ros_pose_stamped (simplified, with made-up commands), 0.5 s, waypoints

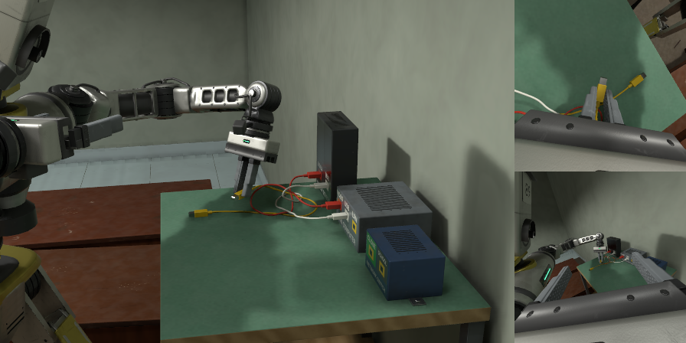R 301 -209 1230, 23 97 -7, 97 -23 8, 110. L 393 319 929, -18 -33 -93, -89 46 1, 14. Base. Camera 700 -957 1462, -20 92 -35, 98 20 -2
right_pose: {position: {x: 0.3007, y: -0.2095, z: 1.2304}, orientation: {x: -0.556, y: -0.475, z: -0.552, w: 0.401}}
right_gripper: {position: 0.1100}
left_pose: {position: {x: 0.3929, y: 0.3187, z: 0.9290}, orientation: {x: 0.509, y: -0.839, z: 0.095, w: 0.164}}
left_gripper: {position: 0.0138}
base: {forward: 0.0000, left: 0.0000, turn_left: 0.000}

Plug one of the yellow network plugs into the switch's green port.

right_pose: {position: {x: 0.3004, y: -0.2090, z: 1.2313}, orientation: {x: -0.555, y: -0.476, z: -0.552, w: 0.400}}
left_pose: {position: {x: 0.4462, y: 0.2582, z: 0.9390}, orientation: {x: 0.739, y: -0.646, z: 0.144, w: 0.127}}
left_gripper: {position: 0.0000}
base: {forward: -0.0006, left: 0.0000, turn_left: 0.000}
